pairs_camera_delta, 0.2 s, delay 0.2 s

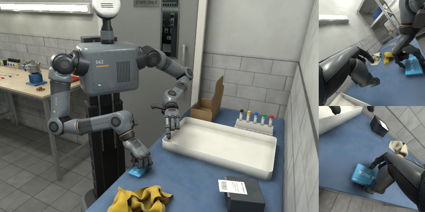R -77 259 991, -2 92 39, 78 26 -57, 34, tips 16 10 124, 26 76 125, 6 44 72, -13 40 64. L 45 129 1026, 1 98 -21, -5 21 98, 33, tips 17 -12 124, 27 -80 125, 6 -44 75, -13 -40 66. Base. Camera 639, 2 -92 -38

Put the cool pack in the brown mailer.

R: position x=+1 y=-31 z=-13 grip=-15 thumb thumb_x=+3 thumb_y=+20 thumb_z=-2 index index_x=-1 index_y=-19 index_z=-4 middle middle_x=+0 middle_y=+0 middle_z=-4 ring ring_x=+0 ring_y=+0 ring_z=-4 | L: position x=+0 y=+0 z=+0 grip=-1 thumb thumb_x=+0 thumb_y=+0 thumb_z=+0 index index_x=+0 index_y=-1 index_z=+0 middle middle_x=+0 middle_y=-1 middle_z=+0 ring ring_x=+0 ring_y=+0 ring_z=+1 | base forward=+0 left=+0 turn_left=+0.0
